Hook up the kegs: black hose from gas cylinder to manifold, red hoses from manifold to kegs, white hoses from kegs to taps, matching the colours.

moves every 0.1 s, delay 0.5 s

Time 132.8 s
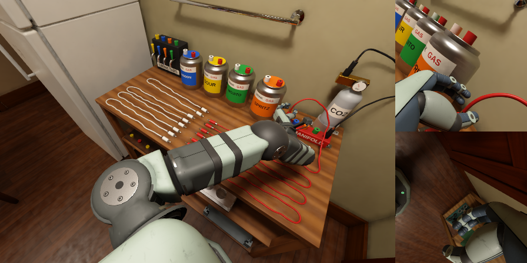C550 R577580156419554524527570434026t513520604i520558605m505559605r492534556e558502203 L598617380578509561562501421024t512479604i520442606m505442605r492466555e537572307 E552550

hold
hold
L494499497
L489500493e502494497
L482501488
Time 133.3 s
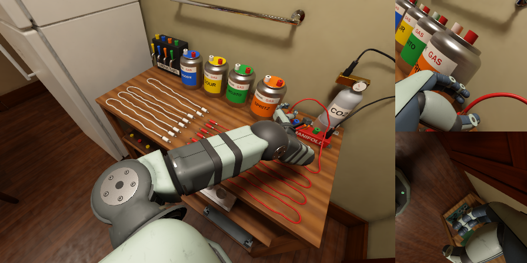C550 R577580156419554524527570434026t513520604i520558605m505559605r492534556e558502203 L598618380578509561562500421026t513480604i520442605m506442605r492466555e537572306 E552550

L478501484
L474504481
L473507480
L475507482500499500500
L480505485
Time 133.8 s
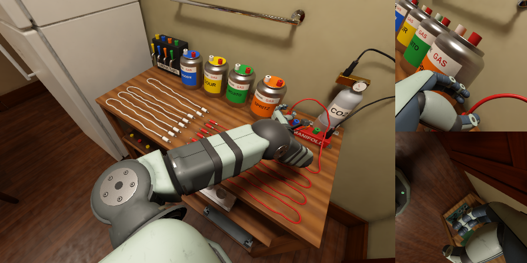C550 R577580156419554524526570433026t513520604i520558605m505559605r492534556e558502203 L595618378578509561562500421025t513480604i520442605m506442605r492466555e537571306 E552550

L489503491
hold
L498500500
hold
L498498500
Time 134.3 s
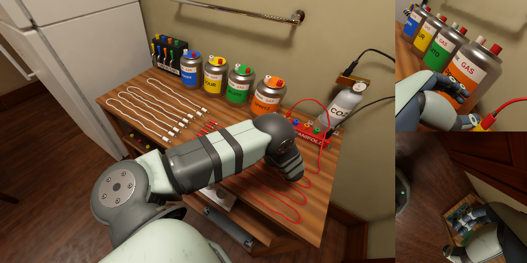C550 R577580156419554524526570434026t513520604i520558605m505559605r492534556e558502203 L583620369578509561562500421025t513480604i520442605m506442605r492466555e537565305 E552550

L493491496
L488482492e500480493
L483472488500502503500e498466489
L482466487500504507500e495456486
L485469491499506511500e490455491
L491475496500508515500
